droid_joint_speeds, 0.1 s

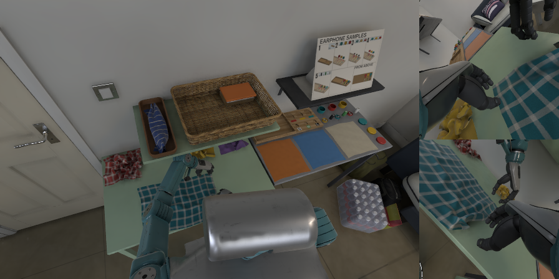R joints 16 36 -60 135 -7 -85 58, 325 -106 63, 2 1 -100, 98 17 2, 43, tips 15 18 124, 21 76 125, 4 75 126. L joints 55 -3 -48 50 66 -67 -62, 512 -63 52, 0 -3 -100, 3 100 -3, 34, tips 15 -22 125, 21 -71 125, 4 -71 125. Torso joints 304. Base. Camera 43 136 1095, 53 -24 -81, -33 -94 6

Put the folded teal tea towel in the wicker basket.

[-0.03, -0.11, -0.01, -0.04, -0.12, -0.11, 0.07, 0.56, 0.000, 0.000, 0.000, 0.000, 0.000, 0.000, 0.000, 0.000, 0.000, 0.02, -0.04, 0.00, -0.08, 0.00, 0.02, -0.04, 0.64, 0.000, 0.000, 0.000, 0.000, 0.000, 0.000, 0.000, 0.000, 0.000, 0.000, 0.000, 0.000, 0.00]
